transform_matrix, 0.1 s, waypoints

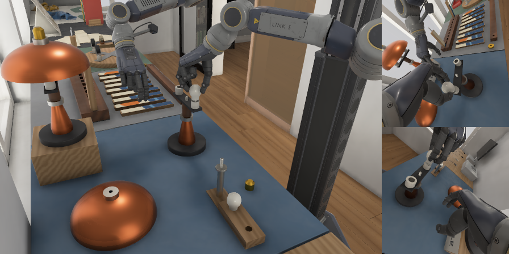R 504 -353 964, 0 -1 -100, 31 95 -1, 55, tips 15 12 124, 24 81 125, 7 81 125, -10 40 66, -21 39 60. L 420 -188 1009, 1 1 -100, -34 94 1, 27, tips 15 -26 125, 24 -67 125, 6 -68 125, -10 -42 57, -22 -42 51. Base. Camera 977 381 1348, -59 -63 -51, -73 69 0
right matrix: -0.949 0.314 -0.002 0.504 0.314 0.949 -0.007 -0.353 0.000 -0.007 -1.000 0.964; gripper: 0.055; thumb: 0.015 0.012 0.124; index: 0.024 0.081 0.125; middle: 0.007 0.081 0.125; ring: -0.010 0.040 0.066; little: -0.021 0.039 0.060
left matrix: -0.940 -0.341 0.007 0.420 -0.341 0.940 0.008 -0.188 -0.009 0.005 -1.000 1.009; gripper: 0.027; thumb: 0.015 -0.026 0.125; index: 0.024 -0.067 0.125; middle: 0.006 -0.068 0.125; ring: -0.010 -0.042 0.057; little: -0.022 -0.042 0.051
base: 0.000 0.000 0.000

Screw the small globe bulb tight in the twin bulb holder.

right matrix: -0.952 0.306 0.005 0.504 0.306 0.952 -0.015 -0.354 -0.010 -0.013 -1.000 0.964; gripper: 0.054; middle: 0.007 0.082 0.125; ring: -0.010 0.041 0.066; little: -0.021 0.039 0.059
left matrix: -0.999 0.036 -0.004 0.420 0.036 0.999 0.008 -0.189 0.004 0.008 -1.000 1.010; gripper: 0.013; thumb: 0.015 -0.041 0.121; index: 0.023 -0.059 0.124; middle: 0.006 -0.061 0.123; ring: -0.010 -0.044 0.056; little: -0.021 -0.042 0.051
base: 0.000 0.001 0.000
